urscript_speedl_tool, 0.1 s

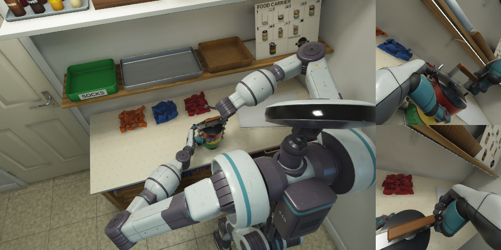R 193 1017 775, 0 100 0, 42 0 91, 17, tips 15 35 152, 34 69 153, 8 77 155. L 90 1099 728, 86 26 44, 46 1 -89, 110, tips 22 4 154, 29 -127 154, 6 -125 155. Base. Camera 2036, -2 81 58, 100 2 0

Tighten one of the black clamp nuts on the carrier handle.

speedl(in_tool([0.000, 0.000, 0.000, 0.00, 0.00, 0.00]), a=5) # right
rq_move(255) # right
set_thumb([0.013, 0.000, 0.009]) # right
set_index([0.000, 0.000, 0.000]) # right
set_middle([0.000, 0.000, 0.000]) # right
speedl(in_tool([0.000, 0.000, 0.000, 0.00, 0.00, 0.00]), a=5) # left
rq_move(53) # left
set_thumb([0.000, 0.000, 0.000]) # left
set_index([0.000, 0.000, 0.000]) # left
set_middle([0.000, 0.000, 0.000]) # left
set_base([0.000, 0.000, 0.00])
